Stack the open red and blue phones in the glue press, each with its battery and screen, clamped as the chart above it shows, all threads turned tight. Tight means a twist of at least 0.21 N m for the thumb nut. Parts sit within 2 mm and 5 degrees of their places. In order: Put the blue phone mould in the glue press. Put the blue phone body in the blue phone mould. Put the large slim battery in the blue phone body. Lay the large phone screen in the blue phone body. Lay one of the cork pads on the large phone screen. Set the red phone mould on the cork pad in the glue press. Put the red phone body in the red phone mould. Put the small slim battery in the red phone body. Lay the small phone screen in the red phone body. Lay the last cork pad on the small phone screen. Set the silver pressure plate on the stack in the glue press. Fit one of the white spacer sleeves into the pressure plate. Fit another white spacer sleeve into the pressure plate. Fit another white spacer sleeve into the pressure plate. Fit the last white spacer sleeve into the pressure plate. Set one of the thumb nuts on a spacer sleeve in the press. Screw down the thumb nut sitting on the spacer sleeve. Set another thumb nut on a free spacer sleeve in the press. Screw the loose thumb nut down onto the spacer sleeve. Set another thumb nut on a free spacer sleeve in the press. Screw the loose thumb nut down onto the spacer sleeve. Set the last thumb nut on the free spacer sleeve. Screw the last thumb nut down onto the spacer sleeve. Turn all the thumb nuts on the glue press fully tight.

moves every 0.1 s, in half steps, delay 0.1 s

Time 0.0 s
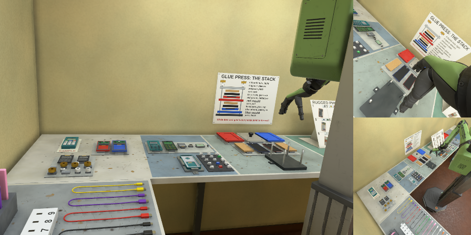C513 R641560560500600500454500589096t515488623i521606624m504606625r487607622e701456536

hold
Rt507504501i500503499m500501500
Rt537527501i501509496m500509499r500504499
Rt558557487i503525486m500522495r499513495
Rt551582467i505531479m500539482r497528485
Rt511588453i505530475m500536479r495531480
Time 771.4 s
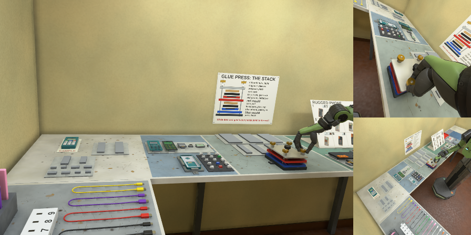C513 R656598545495600495417499556018t514531624i515565625m504562624r487557622e752540529

hold
hold
R496496500497504503500t503520493i503486496m500495498
R497496499494510505500t500501500i499500500m500499500
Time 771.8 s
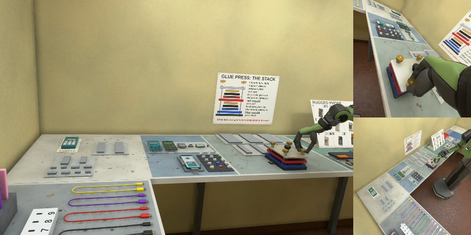C513 R656598545493600494418498558018t514530624i516565625m504562624r487557622e752539530

R498496501492512506500t500499500i499502500m500502500r500502500
R498496501491512509500t501498500i499503500m500503500r500503500
R500498500491512509500t501498500i499504500m500504500r500505500
R503500501491512509500t502493499i500507499m500508500r500512500
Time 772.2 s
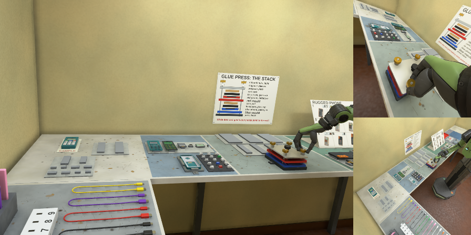C513 R655598545487598488424498565026t513526624i516568626m503565625r487560622e754538531

R501500502491510509500t502492500i502505500r500513500
R501500502492508508500t501495500
R501500502495506504500t500499500i504501500
Rt500501500i503500500m501501501
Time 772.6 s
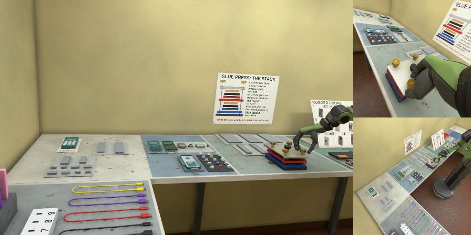C513 R655597546481597483428498570038t515520624i518573626m503571625r487573622e755536533

R502500499500500500500
Rt500501500i501500500
R500500500
hold
R500500500502498499500
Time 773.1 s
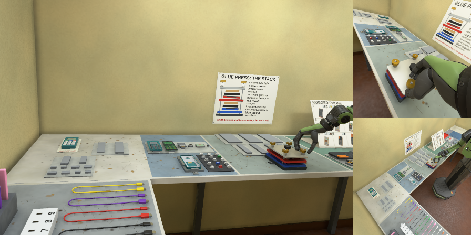C513 R655597546481597483428498570037t515521624i520573625m504572626r487573622e755536533

R499500498508492492500
R497500497516484486500
R496500495519478485500
R496500495521474484500
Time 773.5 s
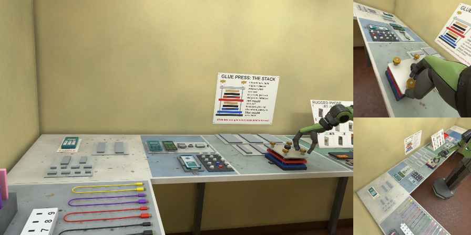C513 R655598545490599491421498562037t515521624i521573625m504572626r487573622e753539531

R498500496521470484500
R498500496522468486500
R498500496524464489500
R500502496524462489500
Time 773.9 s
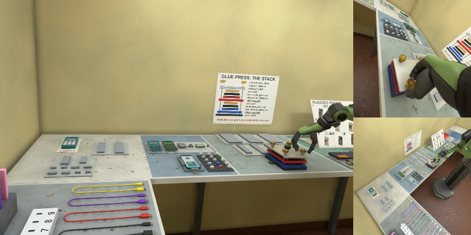C513 R655598545501600506409498541037t515521624i521573625m504572626r487573622e751541527

R502502495525462491500
R501502493524460494500
R501502493524460496500
R502502495525460498500
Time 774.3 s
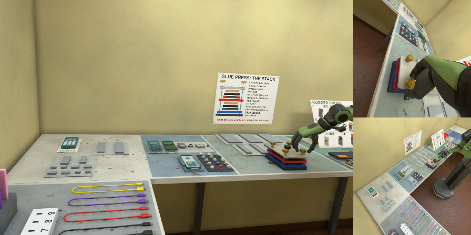C513 R655598545501597525401498513037t515521624i521573625m504572626r487573622e751542524

R503502497526462499500
R505502496524466500500
R503502497515478500500
R501500497
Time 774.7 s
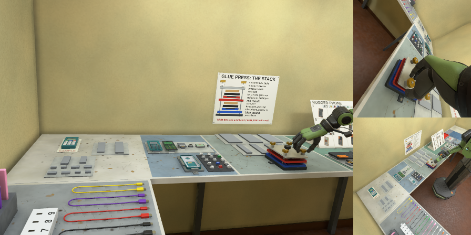C513 R656598545494591540401498489037t515521624i521573625m504572626r487573622e754540522

hold
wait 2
Rt500504500i500495500m500495500r500494500
hold
Rt500504500i500495500m500494500r500494500
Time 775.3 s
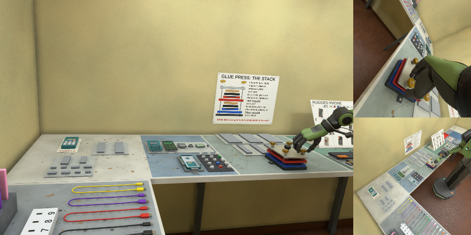C513 R656598545494591540401498489033t515523624i521570625m504570626r487570622e754540522

Rt500504500i501495500m500494500r500494500
Ri501495500m500494500r500494500
Rt500504500i500495500m500494500r500494500
Rt500504500i500500499m500499499r500494500
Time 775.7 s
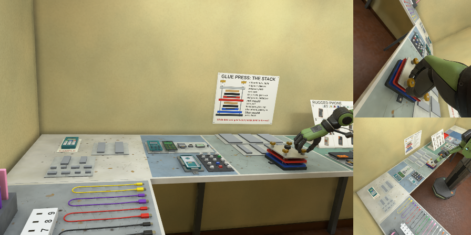C513 R656598545494591540401498489023t515527624i521566626m504563626r487563622e754540522

Rt500506499i499495499m500497499
Rt502520494i499487496m500493497
Rt504533486i499478493m500488495
R500500500496506500500t505537482i499476490m500487494
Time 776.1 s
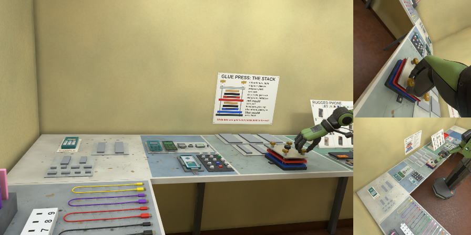C513 R656598545494591540401498489019t515529624i521565626m504562626r487558622e754540522

R498498501487518499500t505537482i499475490m501486494r500499500
R496496502480528500500t505536483i499474490r500498500
R496496502478532501500
R496496502478532501500
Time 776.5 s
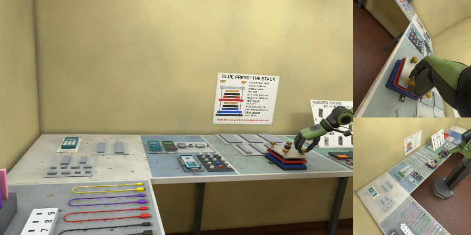C513 R656598545499595531400498503018t513530624i523563626m504562625r487556622e752541523

R497496499479530503500
R497496499480530504500t510537482i496477490
R498496501480532504500
R498496501480532504500
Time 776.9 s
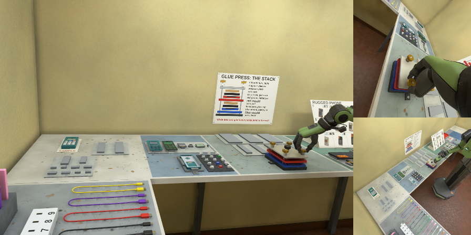C513 R655598545502599516403498526017t509530623i524561625m505562626r487556622e751542525

R498496501479532507500t515537482m500485494
R498496501480534509500
R499496503479534512500t519538482
R498494501483526510500
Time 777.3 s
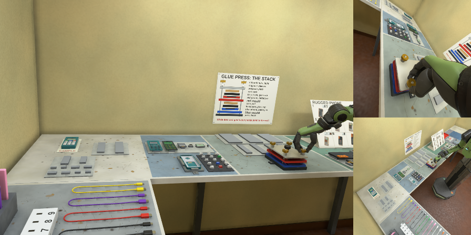C513 R655598545499600501412498548015t506531623i524560625m504562626r487556622e751541528

R497494499492514506500
Rt522537482i495478490m501485493
hold
R497496497500502500500t524537481i496476489
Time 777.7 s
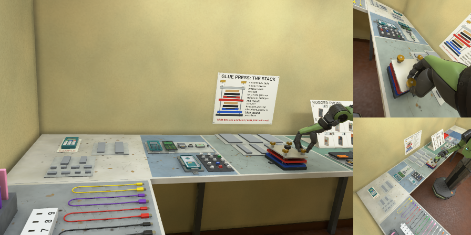C513 R655598545495600496416498555016t505532623i521563626m504562626r487556622e752540529

Rt513535483i502475490m501487494
hold
R496498491t511534484m500491497r500499500
R498496490502498499500t515526488i490476491m500491497r500497500
